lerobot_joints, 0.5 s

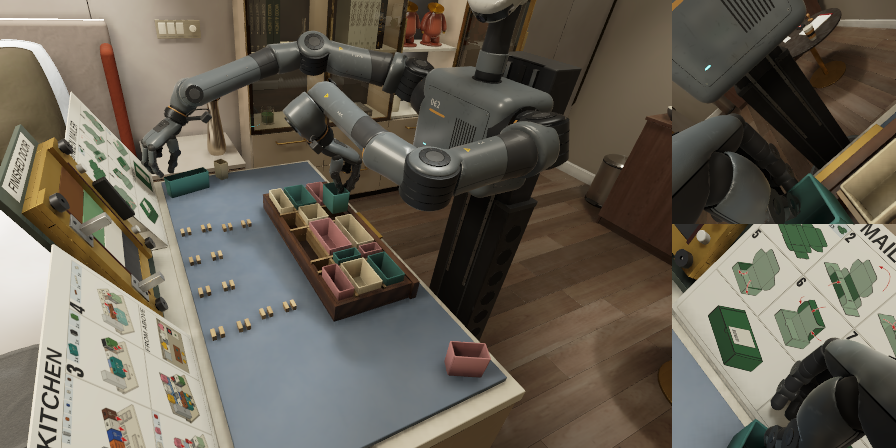R joints 92 56 -114 50 139 -36 -23, 762 -383 97, 2 0 -100, 95 31 2, 15, tips 17 31 123, 25 63 124, 6 63 125, -13 40 66. L joints 81 24 -64 96 124 -102 -92, 366 -77 131, -3 1 -100, 99 -11 -4, 0, tips 17 -38 123, 24 -54 125, 6 -52 124, -14 -43 56. Torso joints 663. Base. Camera 826 705 632, -41 -72 -56, -89 45 7
{"right_j1.pos": 92.3, "right_j2.pos": 55.8, "right_j3.pos": -113.7, "right_j4.pos": 50.1, "right_j5.pos": 138.5, "right_j6.pos": -36.1, "right_j7.pos": -23.1, "right_grip.pos": 16, "right_thumb_x.pos": 16.9, "right_thumb_y.pos": 31.2, "right_thumb_z.pos": 123.3, "right_index_x.pos": 24.9, "right_index_y.pos": 62.8, "right_index_z.pos": 124.4, "right_middle_x.pos": 5.6, "right_middle_y.pos": 62.7, "right_middle_z.pos": 124.6, "right_ring_x.pos": -13.1, "right_ring_y.pos": 40.3, "right_ring_z.pos": 66.4, "left_j1.pos": 81.5, "left_j2.pos": 23.5, "left_j3.pos": -64.4, "left_j4.pos": 96.5, "left_j5.pos": 124.0, "left_j6.pos": -102.3, "left_j7.pos": -91.9, "left_grip.pos": 0, "left_thumb_x.pos": 16.8, "left_thumb_y.pos": -38.4, "left_thumb_z.pos": 123.0, "left_index_x.pos": 24.1, "left_index_y.pos": -53.6, "left_index_z.pos": 124.6, "left_middle_x.pos": 5.6, "left_middle_y.pos": -52.0, "left_middle_z.pos": 124.5, "left_ring_x.pos": -13.6, "left_ring_y.pos": -43.1, "left_ring_z.pos": 56.4, "t1.pos": 663.4, "forward.pos": 0.0, "left.pos": 0.0, "turn_left.pos": 0.0}

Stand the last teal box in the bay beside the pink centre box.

{"right_j1.pos": 91.8, "right_j2.pos": 55.3, "right_j3.pos": -113.7, "right_j4.pos": 49.5, "right_j5.pos": 138.6, "right_j6.pos": -35.7, "right_j7.pos": -23.2, "right_grip.pos": 15, "right_thumb_x.pos": 17.0, "right_thumb_y.pos": 31.8, "right_thumb_z.pos": 123.4, "right_index_x.pos": 24.5, "right_index_y.pos": 62.9, "right_index_z.pos": 124.4, "right_middle_x.pos": 5.6, "right_middle_y.pos": 62.8, "right_middle_z.pos": 124.6, "right_ring_x.pos": -13.2, "right_ring_y.pos": 40.3, "right_ring_z.pos": 66.6, "left_j1.pos": 81.4, "left_j2.pos": 23.5, "left_j3.pos": -64.5, "left_j4.pos": 96.5, "left_j5.pos": 124.0, "left_j6.pos": -102.3, "left_j7.pos": -91.9, "left_grip.pos": 0, "left_thumb_x.pos": 18.8, "left_thumb_y.pos": -51.6, "left_thumb_z.pos": 118.5, "left_index_x.pos": 23.1, "left_index_y.pos": -46.3, "left_index_z.pos": 121.7, "left_middle_x.pos": 5.6, "left_middle_y.pos": -46.0, "left_middle_z.pos": 121.5, "left_ring_x.pos": -13.5, "left_ring_y.pos": -43.2, "left_ring_z.pos": 56.4, "t1.pos": 663.9, "forward.pos": 0.0, "left.pos": 0.0, "turn_left.pos": 0.0}
